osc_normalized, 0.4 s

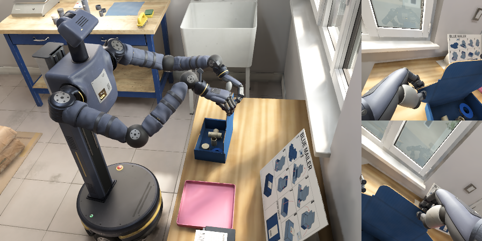R 699 35 1037, 31 2 -95, 95 6 31, 0, tips 16 42 122, 21 54 124, 4 55 124, -12 55 122, -28 56 109. L 689 212 946, 8 -66 -75, -99 -11 0, 0, tips 16 -44 121, 21 -56 124, 5 -57 125, -13 -55 121, -27 -56 109. Base. Camera 927 -1061 1961, -29 70 -65, 95 31 -9

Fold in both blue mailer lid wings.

[-0.059, -0.002, -0.013, 0.017, -0.294, -0.003, 1.00, 0.000, 0.000, 0.000, 0.000, 0.000, 0.000, 0.000, 0.000, 0.000, 0.000, 0.000, 0.000, 0.000, 0.000, 0.000, 0.000, 0.000, 0.000, 0.000, 0.000, 0.000, 1.00, 0.000, -0.015, -0.008, -0.002, 0.014, -0.005, -0.001, 0.013, -0.003, 0.000, 0.000, 0.000, 0.000, 0.013, 0.000, 0.000, 0.000, 0.000]
